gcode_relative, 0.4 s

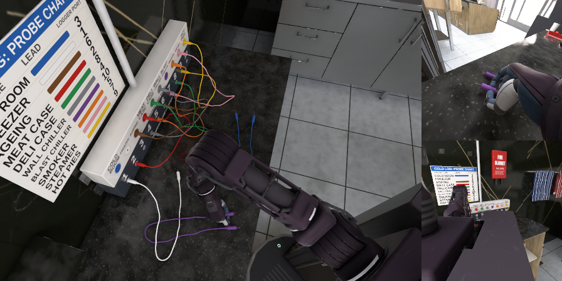R 156 -397 7, -34 25 -91, 60 80 0, 0, tips 15 29 90, 17 48 91, 5 37 54, -8 34 48, -18 34 44. Base. Camera 318 -253 903, -30 -40 -87, -77 64 -3

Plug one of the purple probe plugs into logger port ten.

G91 G1 X-0.3 Y0.1 Z48.0 A0.0 B0.0 C0.0 S0.0
M100 (thumb) -0.2 -6.2 3.3
M100 (index) -1.1 5.6 3.8
M100 (middle) 0.0 1.0 -0.6
M100 (ring) 0.1 0.9 -1.0
